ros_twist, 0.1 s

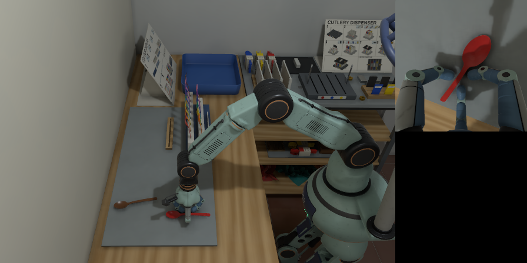R 546 78 860, 0 5 -100, 4 -100 -5, 28, tips 0 -22 133, 19 11 133, -19 11 133. Base. Camera 523 910 1973, -1 -76 -65, -100 -1 2

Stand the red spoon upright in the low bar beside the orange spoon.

twist: {linear: {x: 0.002, y: 0.002, z: -0.013}, angular: {x: 0.00, y: 0.00, z: 0.00}}
gripper: {position: 0.017}
thumb: {thumb_x: 0.000, thumb_y: 0.000, thumb_z: 0.000}
index: {index_x: 0.000, index_y: 0.000, index_z: 0.000}
middle: {middle_x: 0.000, middle_y: 0.000, middle_z: 0.000}
cmd_vel: {linear: {x: 0.000, y: 0.000}, angular: {z: 0.00}}
